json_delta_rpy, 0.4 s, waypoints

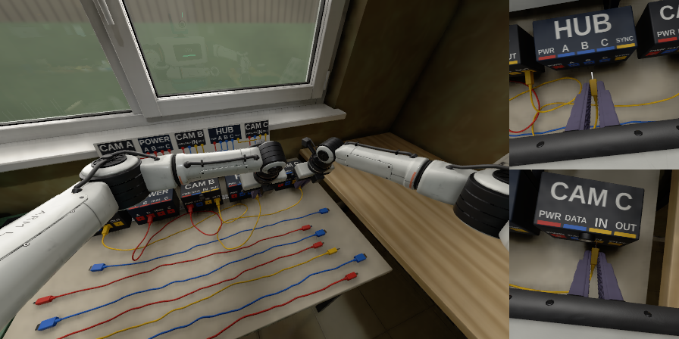R 671 -136 49, 36 15 -92, 39 -92 0, 12. L 568 36 90, 37 15 -92, 39 -92 0, 12. Base. Camera 154 7 562, 76 7 -65, 9 -100 0

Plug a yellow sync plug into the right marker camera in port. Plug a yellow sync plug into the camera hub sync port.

{"right": {"position": {"x": 10.3, "y": 4.1, "z": -0.1}, "rotation": {"roll": 0.0, "pitch": -0.1, "yaw": 0.0}, "grip": 0.00}, "left": {"grip": 0.00}}
